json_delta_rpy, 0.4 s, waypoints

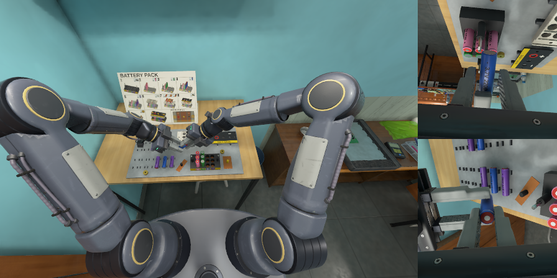R 432 91 166, -1 71 -71, 1 -71 -71, 17. L 435 115 151, 1 -70 -71, 100 1 0, 29. Base. Camera 46 -1 742, 58 -2 -81, -3 -100 0

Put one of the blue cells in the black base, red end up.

{"right": {"position": {"x": 0.8, "y": -16.7, "z": -1.8}, "rotation": {"roll": -7.6, "pitch": -2.7, "yaw": 7.6}, "grip": 0.00}, "left": {"position": {"x": 6.1, "y": 25.2, "z": 8.1}, "rotation": {"roll": 3.0, "pitch": -2.6, "yaw": -6.9}, "grip": 0.23}, "base": {"forward": -0.1, "left": -0.1, "turn_left": 0.0}}
